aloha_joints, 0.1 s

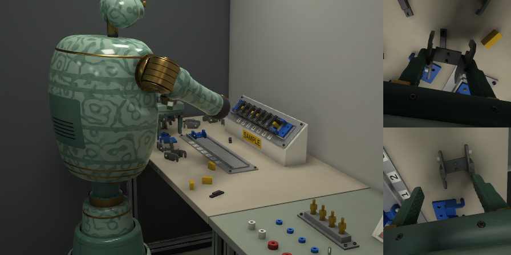R joints 66 5 -79 101 105 -127 72, 363 45 72, 2 1 -100, -89 45 -1, 76. L joints 69 37 -70 97 111 -120 -8, 485 190 86, -2 1 -100, 97 -23 -2, 57. Torso joints 356. Base. Camera -1149 -1551 727, 69 67 -28, 70 -72 0
[1.213, 0.642, -1.214, 1.686, 1.929, -2.090, -0.137, 0.52, 1.145, 0.091, -1.376, 1.763, 1.839, -2.225, 1.249, 0.69, 0.356, 0.000, 0.000, 0.000]

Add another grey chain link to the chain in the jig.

[1.251, 0.456, -1.260, 1.587, 1.900, -2.095, -0.111, 0.43, 1.135, 0.092, -1.410, 1.803, 1.837, -2.214, 1.294, 0.69, 0.356, 0.000, 0.000, 0.000]
